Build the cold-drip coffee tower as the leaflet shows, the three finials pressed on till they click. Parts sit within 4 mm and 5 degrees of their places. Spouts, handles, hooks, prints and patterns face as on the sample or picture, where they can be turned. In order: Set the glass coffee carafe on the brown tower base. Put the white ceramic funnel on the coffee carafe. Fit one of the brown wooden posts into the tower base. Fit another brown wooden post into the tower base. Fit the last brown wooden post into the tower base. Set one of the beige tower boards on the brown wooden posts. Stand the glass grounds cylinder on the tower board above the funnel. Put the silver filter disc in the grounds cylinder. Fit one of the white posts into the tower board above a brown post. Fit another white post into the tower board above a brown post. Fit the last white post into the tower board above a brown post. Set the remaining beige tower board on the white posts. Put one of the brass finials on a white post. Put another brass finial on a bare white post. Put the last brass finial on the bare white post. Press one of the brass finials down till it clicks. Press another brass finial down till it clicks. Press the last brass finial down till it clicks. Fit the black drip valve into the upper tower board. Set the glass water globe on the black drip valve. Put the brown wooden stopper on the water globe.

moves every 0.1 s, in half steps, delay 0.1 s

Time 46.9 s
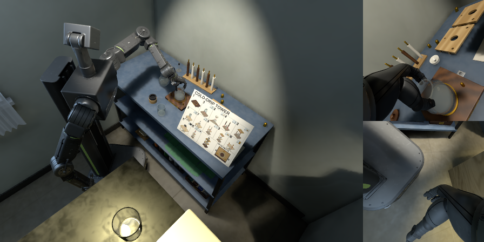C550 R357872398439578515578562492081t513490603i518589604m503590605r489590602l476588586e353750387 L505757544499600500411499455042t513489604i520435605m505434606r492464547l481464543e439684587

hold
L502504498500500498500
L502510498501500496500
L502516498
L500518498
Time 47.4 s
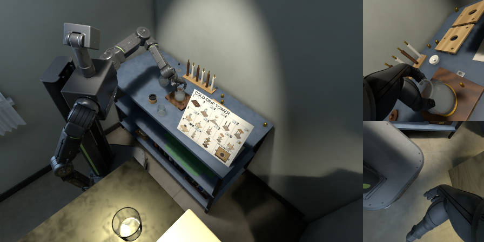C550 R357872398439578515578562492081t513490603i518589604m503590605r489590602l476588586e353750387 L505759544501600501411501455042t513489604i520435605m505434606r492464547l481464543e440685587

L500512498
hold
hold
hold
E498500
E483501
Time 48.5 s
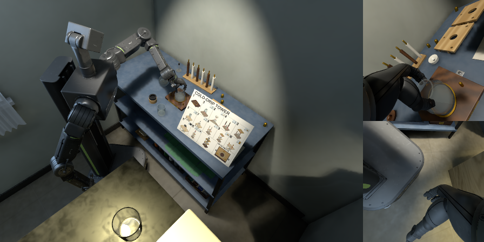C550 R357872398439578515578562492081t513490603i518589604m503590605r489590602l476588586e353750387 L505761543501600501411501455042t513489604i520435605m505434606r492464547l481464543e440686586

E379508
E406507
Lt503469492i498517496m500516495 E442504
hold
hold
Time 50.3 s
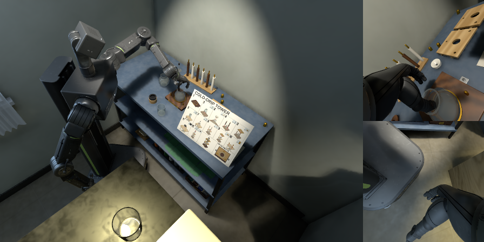C550 R357872398439578515578562492081t513490603i518589604m503590605r489590602l476588586e353750387 L511755544501600501411501455050t513493604i519431605m505431606r492464547l481465543e442684585

L626510512500502500500t500507500r500501504l501501504
L626522512500502500500t500503500r500501506l500501503
L620536514l501501503
L603554511499502497500r500500504
L582568509499502497500
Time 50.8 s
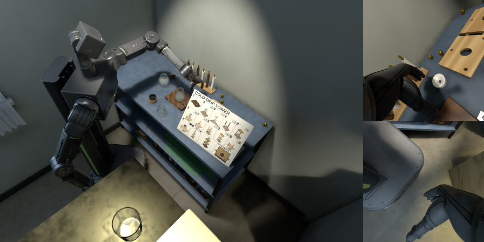C550 R357872398439578515578562492081t513490603i518589604m503590605r489590602l476588586e353750387 L539760547499600500410499456071t513502605i519420605m505419606r492466554l482467549e459687570

L552568506l500500501
L528556504501502498500
L511538501
L503522499
hold
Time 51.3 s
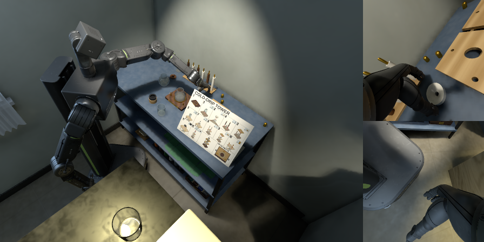C550 R357872398439578515578562492081t513490603i518589604m503590605r489590602l476588586e353750387 L548771548499600500410500457071t513502605i519420605m505419606r492466555l482467550e464694563

hold
L497500501
L497500501
hold
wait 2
L500516500e505506491
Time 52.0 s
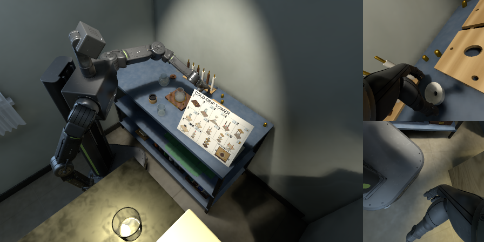C550 R357872398439578515578562492081t513490603i518589604m503590605r489590602l476588586e353750387 L549772548500600500410500457071t513502605i519420605m505419606r492466555l482467550e464695563

L500534500e506512485
L500544500
L497542501
L497530501
L497518501
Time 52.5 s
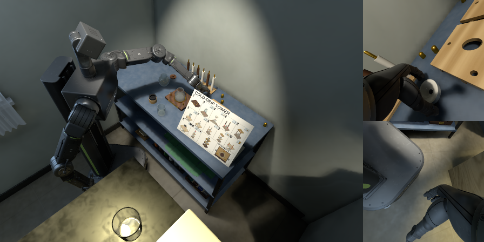C550 R357872398439578515578562492081t513490603i518589604m503590605r489590602l476588586e353750387 L549779548500600500410500457071t513502605i519420605m505419606r492466556l482467550e465698561

hold
hold
L498500499
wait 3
Lt500497500i501502500m500502500
Lt500495500i501504500m500504500
Li500504500m500504500
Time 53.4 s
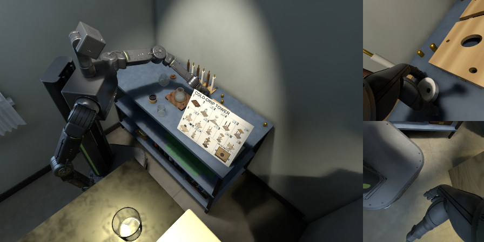C550 R357872398439578515578562492081t513490603i518589604m503590605r489590602l476588586e353750387 L549781548500600500410500457070t513502605i520420605m505419606r492466556l482467550e465700560

Lt500495500i500504500m500504500
Lt500495500i500504500m500505500
Li500504500m500505500
Lt499496500i500504500m500505500
Lt499496500i500505500m500505500
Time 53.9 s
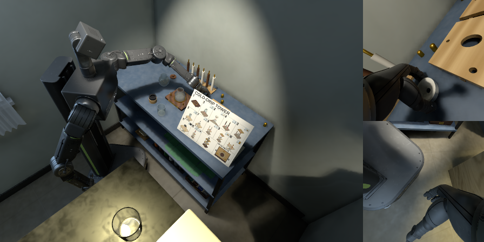C550 R357872398439578515578562492081t513490603i518589604m503590605r489590602l476588586e353750387 L549781548500600500410500457054t513494605i520427605m505427606r492466556l482467550e465700560

Lt500496500i500505500m500505500
Lt500496500i500505500m500505500
Lt500497500i500501500m500501499
Lt500491500i499503500m500503499r500500498l500500499
Lt501485498i499505499m500506498l500500498
Lt501484498i499507499r500500497l501500498
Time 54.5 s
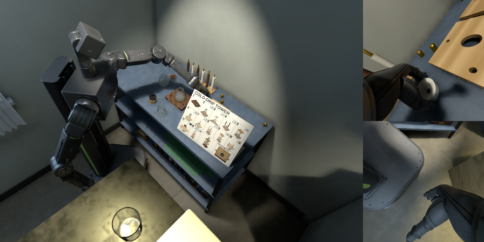C550 R357872398439578515578562492081t513490603i518589604m503590605r489590602l476588586e353750387 L549781548500600500410500457049t512491605i520430606m505430605r492466555l482467549e465700560

L498496499t501484498i500508499m500508498l501500498
L498480499i500509499m500509498r499500498l501500498
L496458500r499500498l500500498
L485432499m500509499r500500498l500500498
L467412498
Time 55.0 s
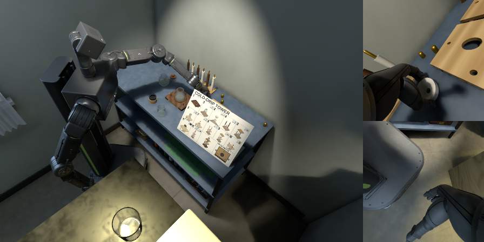C550 R357872398439578515578562492081t513490603i518589604m503590605r489590602l476588586e353750387 L548776548500600500410500457047t513490605i521431605m505431605r492466551l482467546e464697562

L441402495500498500500i499508500r500500498l500500498e461438563
L420402492e443436571
L401410489e434446573
L389420487499498502500r500499498l500499499e429460571
L380430486e424472568
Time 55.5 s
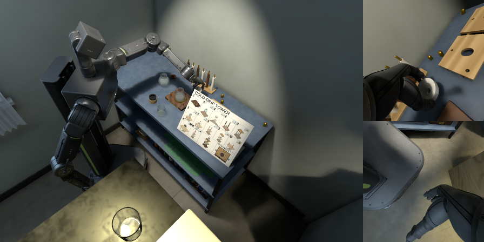C550 R357872398439578515578562492081t513490603i518589604m503590605r489590602l476588586e353751387 L535759547501600501410501456047t513491605i520431605m505431605r492466549l482467544e456687573

L377440487499498502500e422480562
L374456488
L381474487501498503500
L407496490501498503500
L440514492
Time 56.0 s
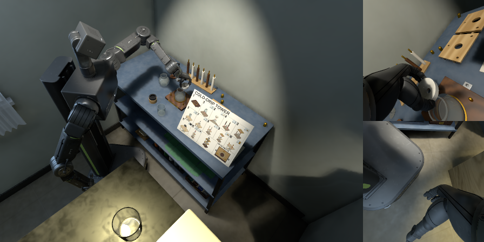C550 R357872398439578515578562492081t513490603i518589604m503590605r489590602l476588586e353750387 L510749544501600501411501455047t513491605i520431606m505431605r492465548l482466543e440683586

L468520496
L483516498
hold
hold
hold
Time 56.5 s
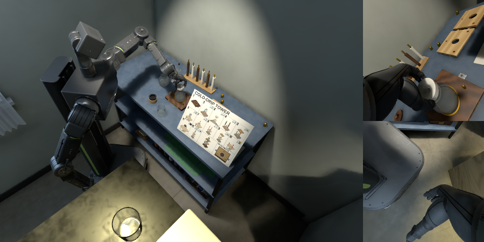C550 R357872398439578515578562492081t513490603i518589604m503590605r489590602l476588586e353750387 L505752544500600501411500455047t513491605i520431606m505431605r492465548l482466543e437685588

L498500499
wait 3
L500506500498498499500
L500516500
L500522500498500499500
L500522500
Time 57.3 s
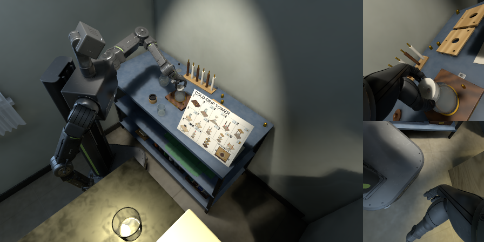C550 R357872398439578515578562492081t513490603i518589604m503590605r489590602l476588586e353750387 L505754544500600500411500454047t513491605i520431606m505431605r492465548l482466543e437685588

L498516499
hold
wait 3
L500498500t501492500i499504500m500504500
L500494500t500499500i500501500m500501500
L500482500t500501500i500499500m500499500
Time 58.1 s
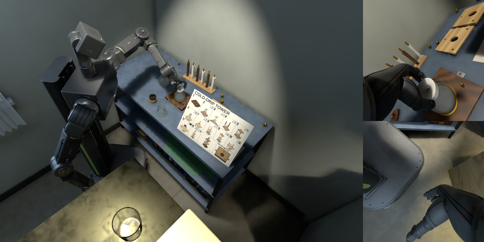C550 R357872398439578515578562492081t513490603i518589604m503590605r489590602l476588586e353750387 L505756544500600500411500455048t513491605i520431606m505431606r492465548l482466543e438686588

L499466502t500501500i500498500m500498500
L503452520498506499500t500502500i500497500m500497500
L506444542499516497500t500502500i500497500m500497500
L514444574500524496500t500508500i500492500m500492500r500500502l500501502
L519448597500530496500t500507500r500501505l500501504
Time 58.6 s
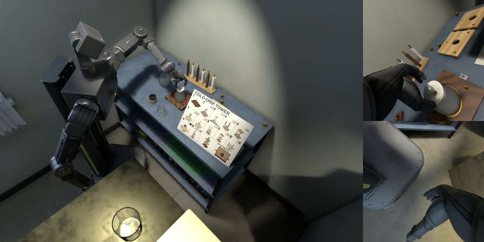C550 R357872398439578515578562492081t513490603i518589604m503590605r489590602l476588586e353750387 L506748548501600499409500459054t513494605i520427606m505427606r492465548l482466543e430686592

L522454613501532494500t500505500
L525460621501534494500
L525466625502534492500r500500502l500500501
L526470626504534493500r500500502l501500501
L526472626504534493500l501500501
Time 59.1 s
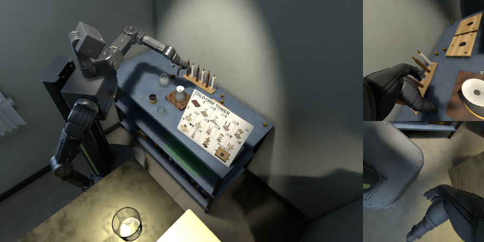C550 R357872398439578515578562492081t513490603i518589604m503590605r489590602l476588586e353750387 L511740571504600499402504481067t512500605i520421606m505421606r492466553l482467547e416689596

L526474626504534493500r500500502l500500501
L526478626501536494500l500500502
L526482626501536494500
L525490621501534494500
Re500502500 L522498613504530493500e551482487
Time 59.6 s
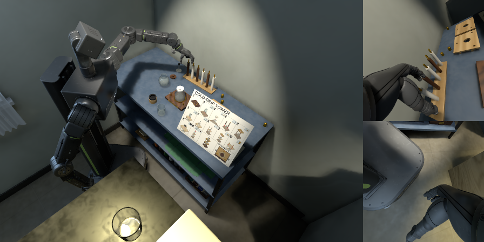C550 R357872398439578515578562492081t513490603i518589604m503590605r489590602l476588586e353750387 L516736598507600497400507506067t513500605i520421606m505421606r492466555l482467550e418689596

L519508586504524493500
L513512560504518493500
L505512532
L501510514501506498500
L500504504
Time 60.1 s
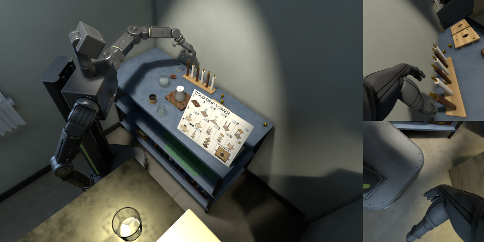C550 R357872398439578515578562492081t513490603i518589604m503590605r489590602l476588586e353750387 L520738613510599497403511521067t513500605i520421606m505421606r492466555l482467550e426687594

hold
hold
hold
L498498499
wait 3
L499512497t500496500i499504500m500505500
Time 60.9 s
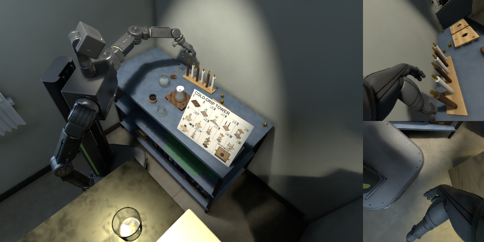C550 R357872398439578515578562492081t513490603i518589604m503590605r489590602l476588586e353750387 L520738614510599497403511522067t513500605i520421606m505421606r492466555l482467550e426687593

L501528498t500490500i499510500m500510500
L501546498t500489500i500511500m500511500
L501556498t500490500i500510500m500512500
L499562497t500490500i500509500m500505500
L499562497t500497500i500505500m500506500
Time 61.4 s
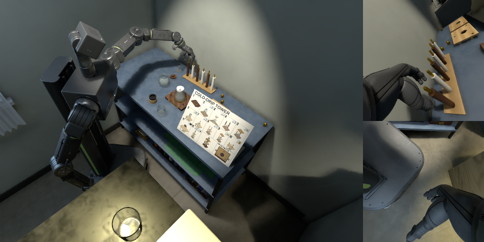C550 R357872398439578515578562492081t513490603i518589604m503590605r489590602l476588586e353750387 L520748614510599497403511522040t513487605i520435606m505435606r492466555l482467550e428689593

L496554498t500497500i500504500
L496542498t500498499i500503499m500503499
L499526497t501488498i499507499m500506498r500500499l500500499
L499514497t500499500i500501500m500501500r499500500l501500500
L498506499t500501500i500498500m500499500r499500500
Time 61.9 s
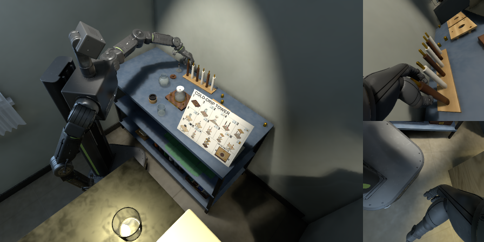C550 R357872398439578515578562492081t513490603i518589604m503590605r489590602l476588586e353750387 L520756613510599497403511522025t513479604i519442605m505441604r492466555l482467549e431692592

Lr500500501l500500501
hold
hold
L499498497
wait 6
Lt500495500i500504500m500504500
hold
Li500504500m500504500
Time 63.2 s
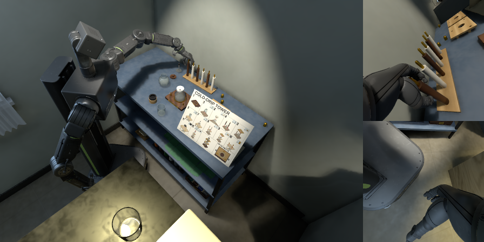C550 R357872398439578515578562492081t513490603i518589604m503590605r489590602l476588586e353750387 L520757613510599497403511522031t513482604i520439605m505439605r492466556l482467550e431692592

Lt500496500i500504500m500504500
Li500504500m500504500
Lt500497500i500504500m500504500
Lt500497500i500504500m500504500
Lt500497500i500504500m500504500
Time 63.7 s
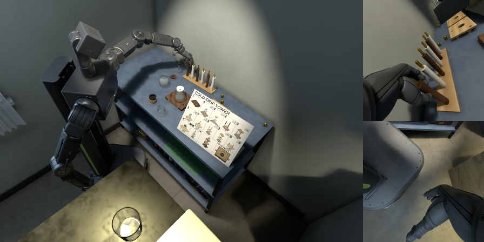C550 R357872398439578515578562492081t513490603i518589604m503590605r489590602l476588586e353750387 L520757613510599497403511522018t513476604i520446605m505446605r492466556l482467550e431692592

Lt500501500i500504500m500505500
Lt500498500i500501500m500501500r500500499
L499498497t500492498i500502499m500502499r500500498l500500498
Lt501486496i499503498m500502498r500500497l501500498
L499488497m500504497
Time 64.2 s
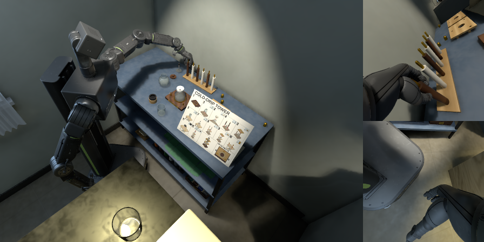C550 R357872398439578515578562492081t513490603i518589604m503590605r489590602l476588586e353750387 L520757613510599497403511522015t513475604i520448605m506448605r492466555l482467549e431692592

L499470497i499506499m499506498r500500498l501499498
L495452497500504500500r500500498l501500498
L489440494500512500500t501490497i499507498r500500498
L475434484500522500500r500500498l500500498
L455434470500532500500
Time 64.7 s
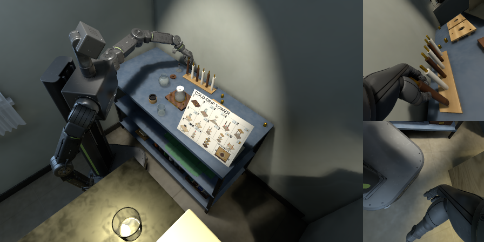C550 R357872398439578515578562492081t513490603i518589604m503590605r489590602l476588586e353750387 L519749613510599497404511525013t513474604i520448605m505448605r492466552l483467547e427690593

L437440449500540500500t501489497r500500498l500500498
L427452433500546500500
L432464417500548500500r500500498l500500498
L443476405500550500500
L463488393499550502500
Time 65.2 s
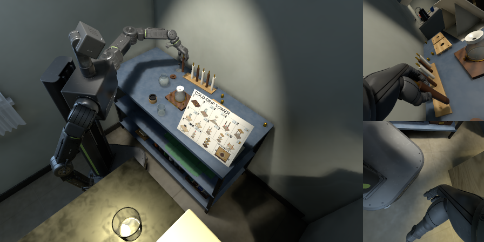C550 R357872398439578515578562491081t513490603i518589604m503590605r489590602l476588586e353750387 L507739601509599495415510552013t513474604i520448605m505448605r492466549l482467544e414690597

L485496387497550501500
L510504387497550501500i499505499r500499499l500499500
L531508389497550501500
L548512396499548502500
L560516403499548502500
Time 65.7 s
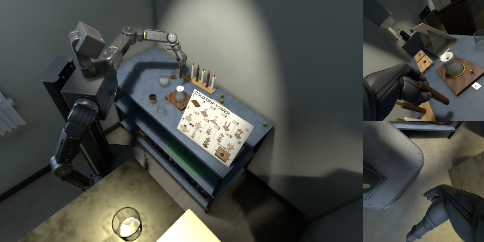C550 R357872398439578515578562492081t513490603i518589604m503590605r489590602l476588586e353750387 L506739581507599492436511576013t513474604i520448605m505448605r492466548l482466543e418689596

L569520412500546500500t500489497m500506497r499499499l500499499e617488450
L573524421498546499500e622494440
L566524438499540497500
L549524456501530498500
L528520474500520500500
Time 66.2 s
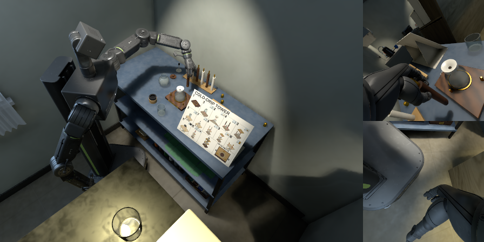C550 R357872398439578515578562492081t513490603i518589604m503590605r489590602l476588586e353751387 L520744564503599490464511593013t513474604i520448605m505449605r491465547l482465543e441688586

L512514486
L506506494
L502502496501502498500
hold
hold
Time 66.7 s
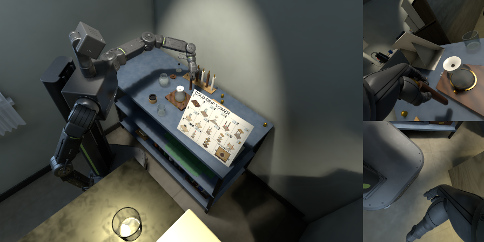C550 R357872398439578515578562492081t513490603i518589604m503590605r489590602l476588586e352751387 L524747561502599489473511596013t513474604i520448605m505449605r491465547l482465543e448690581

hold
hold
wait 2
L482500488499500502500
L465500476
L451500469500500504500
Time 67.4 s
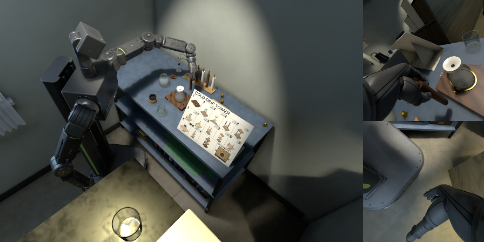C550 R357872398439578515578562492081t513490603i518589604m503590605r489590602l476588586e352751387 L523747560502599489473511596013t513474604i520448605m505449605r491465547l482465543e448689581

L449500465
L458502472
L474504481
L487506491
L496508495
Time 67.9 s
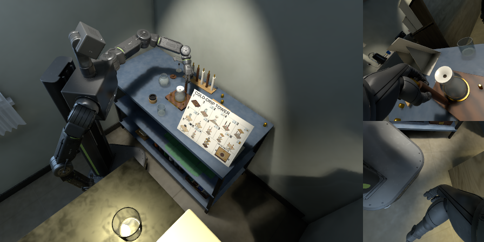C550 R357872398439578515578562492081t513490603i518589604m503590605r489590602l476588586e352751387 L515748554500599490473510596013t513474604i520448605m505449605r491465547l482465543e440689587

L498512499
L498514499
L498512499
hold
hold
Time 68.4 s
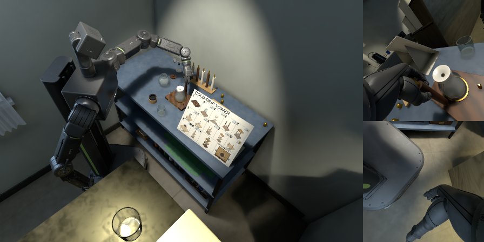C550 R357872398439578515578562492081t513490603i518589604m503590605r489590602l476588586e352751387 L515750554500599489473510596013t513474604i520448605m505449605r491465547l482465543e440690586

hold
Lt500494499i500503499m500503499
Lt501500500i500501500m500501500
Lt500501500i500499500m500499500
Lt500501500i500498500m500498500
Lt500502500i500497500m500497500
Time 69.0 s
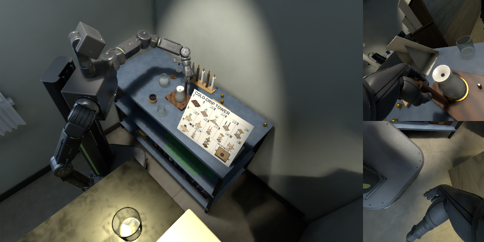C550 R357872398439578515578562492081t513490603i518589604m503590605r489590602l476588586e353751387 L515751554500599489473510596016t513476605i520448606m505448605r491465547l482465543e440690586

Lt500502500i500497500m500497500
Lt500507500i500492500m500492500r500500502l500501503
Lt500506500r500501503
Lr500501506l501502505
Lm501498500l500500503
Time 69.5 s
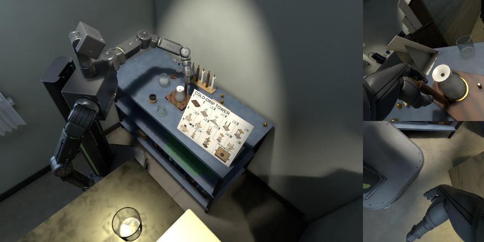C550 R357872398439578515578562492081t513490603i518589604m503590605r489590602l476588586e352751387 L515751554500599489473510596030t513482605i520439605m505439605r491465549l481466545e440690586

hold
Lr500500502l500500501
L498498499498500499500r500500502l500500501
L498500499495500497500
L497502501490500497500l501500501
L496502503487500495500r500500501
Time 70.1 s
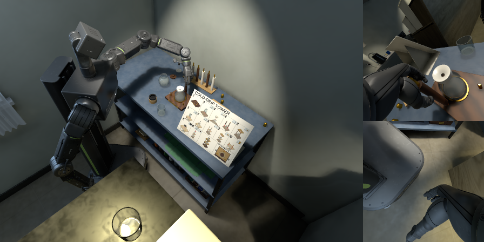C550 R357872398439578515578562492081t513490603i518589604m503590605r489590602l476588586e352751387 L515751554501599488473511596032t513483604i520438605m506438605r491466554l481466548e440690586

L496502503485500494500
L497502501483500493500
L497502501483498493500l500501501
L499504502486498492500
L499506502486500492500
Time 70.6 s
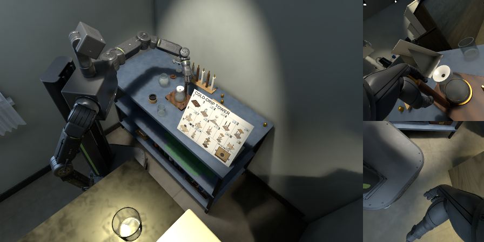C550 R357872398439578515578562492081t513490603i518589604m503590605r489590602l476588586e352751387 L515752554505597477473524593032t513483605i520438605m506438605r491466555l482467550e439693587

L497510501488500493500
L497516501
L498520499e501520498
L499524497498500499500e502522496
L497532496e500524496
